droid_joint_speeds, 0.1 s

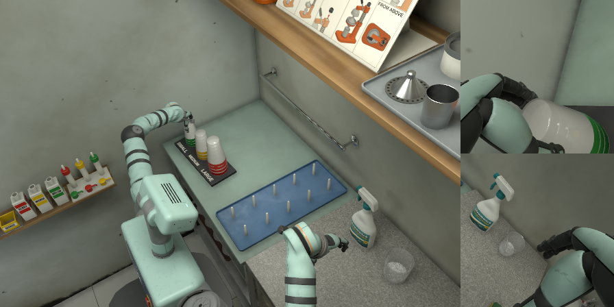R joints 111 95 -56 112 139 -116 85, 410 -298 439, 0 0 -100, 100 0 0, 81, tips 13 -10 103, 18 89 104, 3 90 105. L joints 79 103 -107 65 108 -39 47, 414 749 123, 0 0 -100, -62 -78 0, 49, tips 12 -8 104, 18 -70 106, 3 -69 105. Torso joints 255. Base. Camera 5 -737 1478, 26 64 -72, 87 -48 -12

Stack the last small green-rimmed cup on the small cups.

[0.00, 0.01, 0.00, 0.00, 0.00, 0.00, 0.00, 0.00, 0.000, 0.000, 0.000, 0.000, 0.000, 0.000, 0.000, 0.000, 0.000, 0.03, 0.04, 0.01, 0.07, -0.07, -0.04, 0.07, 0.58, -0.010, 0.041, 0.000, 0.000, -0.020, 0.000, -0.002, -0.025, 0.002, 0.000, 0.000, 0.000, 0.00]
